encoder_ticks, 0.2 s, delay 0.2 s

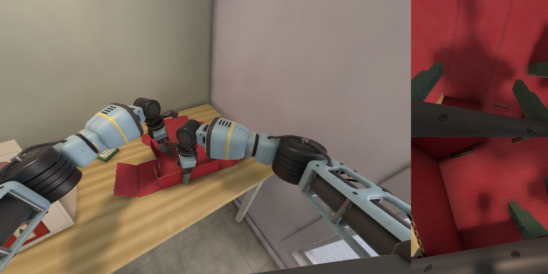R joints 100 5 -86 70 83 -76 -42, 528 57 17, -6 23 -97, 96 26 0, 86. L joints 102 16 -75 54 78 -82 -39, 657 122 52, 5 -17 -98, -96 -28 0, 108. Torso joints 406. Base. Camera 193 -9 517, 73 -7 -68, -10 -100 0
3189,2109,1068,2842,2992,1179,1568,86,3209,2228,1199,2658,2939,1110,1609,108,406,0,0,2048

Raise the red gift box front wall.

3175,2100,1064,2812,2994,1187,1546,84,3270,2281,1182,2717,2962,1022,1619,108,406,0,0,2048
